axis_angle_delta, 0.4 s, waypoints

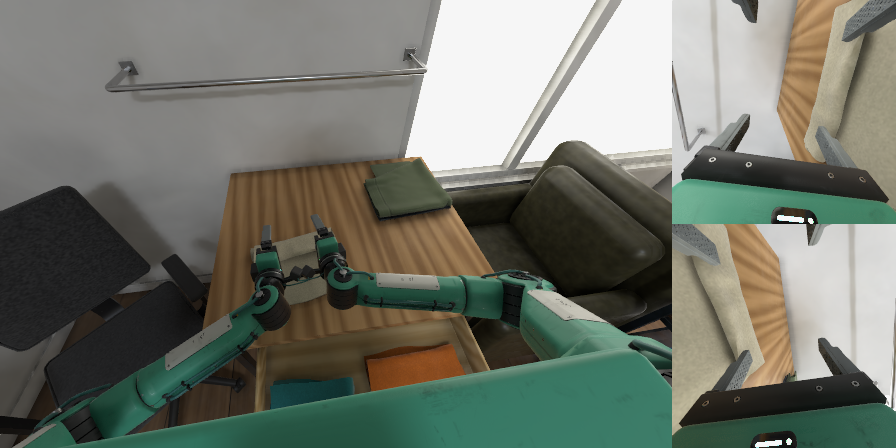R 596 -28 902, 96 18 -23, 23 3 97, 98. L 578 100 900, 97 4 -23, -23 -2 -97, 98. Base. Head -9 49. Camera 132 -11 1474, 65 -10 -75, -15 -99 0

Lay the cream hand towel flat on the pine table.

right position: 0.6 0.1 -0.4; rotation: -0.18 0.98 -0.02 13.7; gripper: 8.9
left position: 0.4 0.1 -0.4; rotation: -0.09 0.99 0.08 13.9; gripper: 8.9
base: 0.0 0.0 0.0
head: 0.1 -0.1
